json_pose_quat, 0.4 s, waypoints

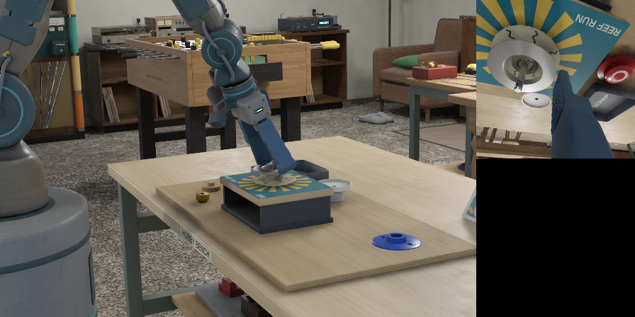R 530 27 118, 36 11 -93, -6 99 10, 90. Camera -70 -1352 460, 36 91 -22, 93 -37 -4
{"arm": {"position": [0.530, 0.027, 0.118], "rotation": [0.184, -0.020, 0.981, 0.052], "gripper": 0.090}}

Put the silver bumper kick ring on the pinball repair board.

{"arm": {"position": [0.530, 0.025, 0.110], "rotation": [0.185, -0.020, 0.981, 0.052]}}
